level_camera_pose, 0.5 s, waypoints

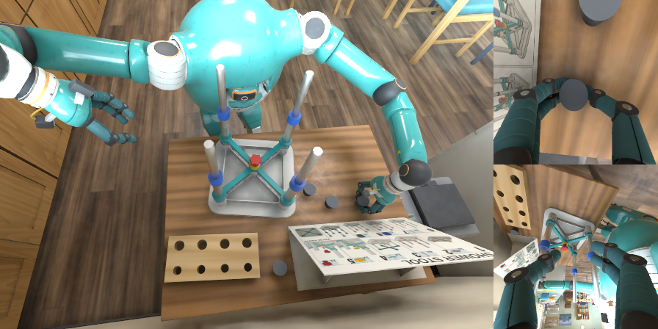R -249 421 297, 45 88 18, -39 1 92, 44, tips 0 -31 145, 12 30 147, -12 30 146. L 438 763 241, -13 99 -3, -22 0 98, 19, tips 0 18 144, 12 -18 146, -12 -18 145. Base. Camera 787, 3 89 45, 100 -4 0
R438605324545588518461501592044t500500500i500500500m500500500 L610691310487599497478500598019t500500500i500500500m500500500 B500500500

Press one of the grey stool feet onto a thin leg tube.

R438605324545588518461501592045 L594653318487599500499500600004t500477489i500520492m500518493
